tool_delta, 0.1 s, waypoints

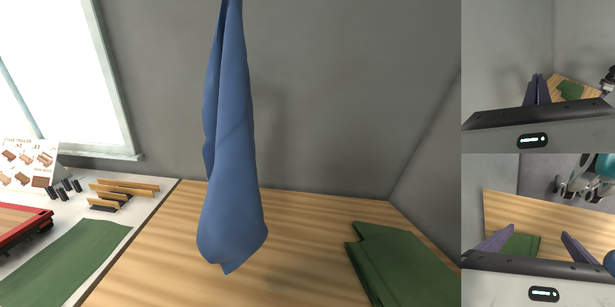R 414 304 70, 0 100 0, -99 0 14, 128. L -2 -165 349, 78 38 51, 55 0 -84, 4. Base. Head 8 25. Camera 1366, 0 42 91, 100 0 0

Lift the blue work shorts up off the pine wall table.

R500500500 L500500499500500500503 B500500500 E500501
